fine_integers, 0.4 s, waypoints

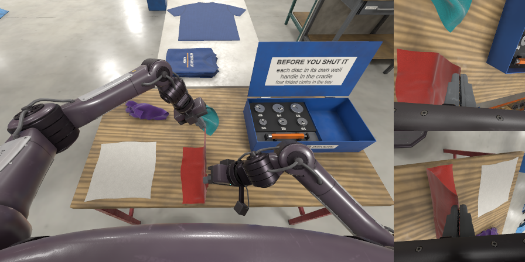R 319 -37 173, 15 56 -82, -8 83 55, 2. L 537 -23 174, 0 -47 -88, 12 -88 46, 1. Base. Head 0 56. Camera 127 -1 750, 56 0 -83, 0 -100 0
31875,-3663,17345,-427,28464,8704,179,53749,-2268,17405,26517,1584,-452,130,0,0,0,-10,9788

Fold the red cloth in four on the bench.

31921,-6656,14388,-557,29389,7460,386,53721,-5398,14476,27290,1586,-235,29,2,11,2,-6,9787
